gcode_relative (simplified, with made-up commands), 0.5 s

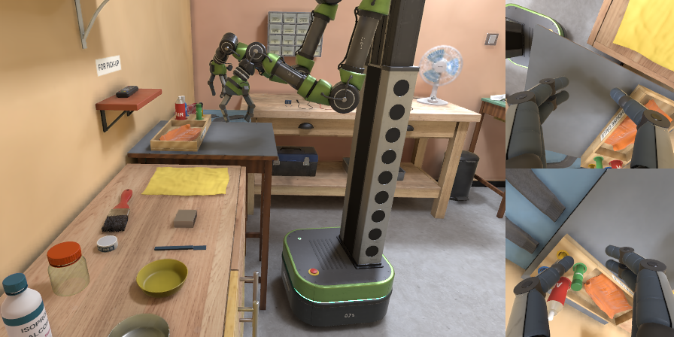R 560 -284 997, 0 0 -100, -68 74 0, 45, tips 0 -32 145, 12 30 147, -12 31 147. L 500 101 973, 0 0 -100, 98 22 0, 59, tips 0 39 145, 12 -38 146, -12 -38 146. Base. Camera 596 1343 1280, -12 -92 -38, -99 12 2

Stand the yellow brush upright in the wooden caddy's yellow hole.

M2
